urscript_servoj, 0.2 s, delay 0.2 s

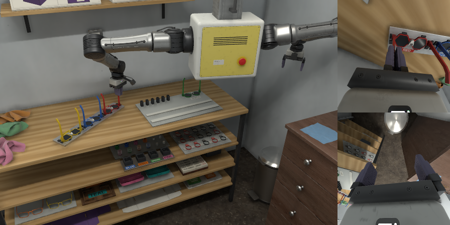R joints 53 111 -79 129 85 -64 56, 241 -520 245, 0 0 -100, -57 -82 0, 94. L joints 82 90 -122 112 70 -53 -102, 309 524 103, 3 3 -100, -75 66 0, 5. Torso joints 438. Base. Camera -1389 459 959, 85 -12 -51, -14 -99 0
servoj([0.9244, 1.9407, -1.3754, 2.2590, 1.4806, -1.1107, 0.9704]) # right
rq_move(0) # right
servoj([1.4367, 1.5765, -2.1309, 1.9521, 1.2177, -0.9209, -1.7826]) # left
rq_move(242) # left
set_torso([0.438])
set_base([0.000, 0.000, 0.0000])

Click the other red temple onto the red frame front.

servoj([0.9247, 1.9421, -1.3747, 2.2580, 1.4821, -1.1114, 0.9679]) # right
servoj([1.4230, 1.5620, -2.1389, 1.9405, 1.2109, -0.8995, -1.7731]) # left
rq_move(255) # left
set_base([0.000, 0.000, 0.0003])
